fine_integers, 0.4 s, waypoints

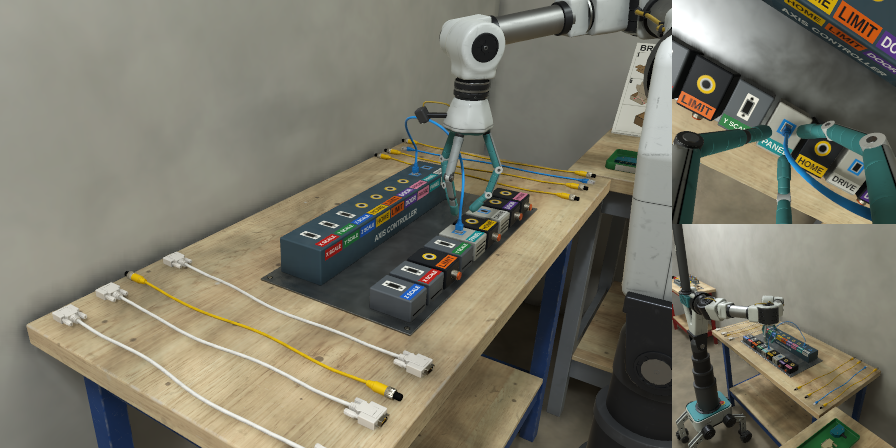R 388 -277 100, 0 0 -100, 0 -100 0, 32, tips 0 -22 199, 20 12 200, -20 11 199. Base. Camera -15 709 532, 52 -75 -41, -82 -57 0
38793,-27748,10043,31403,27,41,3216,0,-2198,19949,1953,1152,19968,-1974,1138,19934,0,0,0

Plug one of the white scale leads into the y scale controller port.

38743,-27698,10442,31401,21,23,5074,0,-3391,19950,2919,1660,19968,-2896,1700,19934,0,-1,0
